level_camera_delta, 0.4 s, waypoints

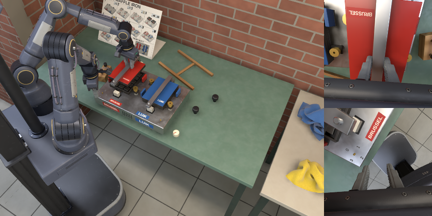R -345 1109 970, 0 100 0, 11 0 -99, 36. L -188 1090 1142, 1 100 1, -86 0 51, 24. Base. Camera 2096, -1 79 61, 100 1 0

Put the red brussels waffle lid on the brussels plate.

R500500500500500500500 L494514499499500501477 B500500500
